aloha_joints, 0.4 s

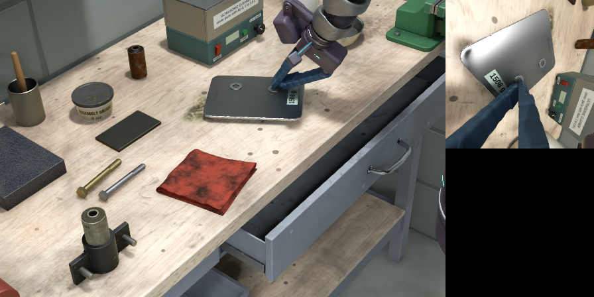R joints 23 14 5 34 3 -12 61, 534 -216 32, 52 -21 -83, 84 -6 54, 0. Torso joints 307. Camera 154 1153 940, 29 -74 -61, -94 -33 -5
[0.403, 0.248, 0.093, 0.602, 0.059, -0.202, 1.065, 0.00, 0.307]

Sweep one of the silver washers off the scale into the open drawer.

[0.305, 0.230, 0.040, 0.607, 0.160, -0.144, 1.099, 0.00, 0.307]
